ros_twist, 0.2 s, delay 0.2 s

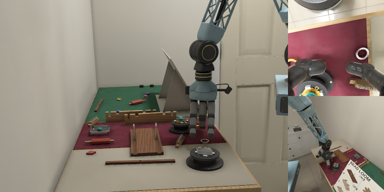R 428 256 41, 0 0 -100, -14 99 0, 34, tips 0 -30 158, 30 124 157, 0 28 160, -30 122 159. Base. Camera 225 1454 468, 33 -91 -25, -94 -33 -4

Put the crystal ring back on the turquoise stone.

twist: {linear: {x: -0.033, y: 0.102, z: 0.058}, angular: {x: 0.00, y: 0.00, z: 1.26}}
gripper: {position: 0.035}
thumb: {thumb_x: 0.000, thumb_y: 0.000, thumb_z: 0.000}
index: {index_x: 0.000, index_y: 0.000, index_z: 0.000}
middle: {middle_x: 0.000, middle_y: 0.000, middle_z: 0.000}
ring: {ring_x: 0.000, ring_y: 0.000, ring_z: 0.000}
cmd_vel: {linear: {x: 0.000, y: 0.000}, angular: {z: 0.00}}
